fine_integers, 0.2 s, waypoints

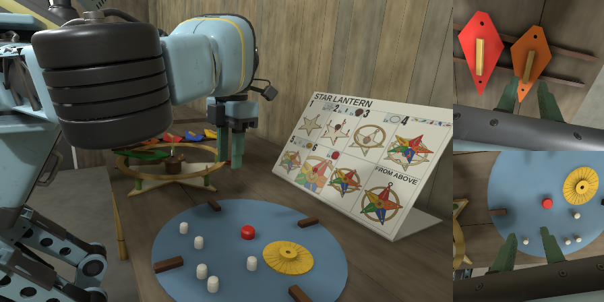R 427 -335 155, 0 -1 -100, 21 -98 1, 38. L 346 384 103, -1 0 -100, -100 -7 1, 31. Base. Camera 214 -819 338, 37 88 -30, 92 -38 3
42693,-33506,15474,31152,3342,-50,3802,34606,38362,10302,22935,-21349,-83,3074,0,0,0

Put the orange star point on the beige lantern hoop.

42719,-33475,15460,31150,3344,-51,3802,34792,38559,8856,22932,-21341,-95,3074,0,0,0
